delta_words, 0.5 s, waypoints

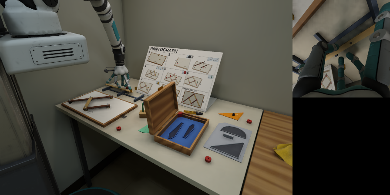R -185 438 1132, 0 100 0, 61 0 79, 30, tips 0 -23 146, 112 -37 130, 14 18 146, -13 18 146, -113 -36 129. Base. Camera 1266, -1 43 90, 100 2 0

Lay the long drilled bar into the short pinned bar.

R down 17 tipaway 0 open 1t500501500i501500499m500501500r500500500l500500500
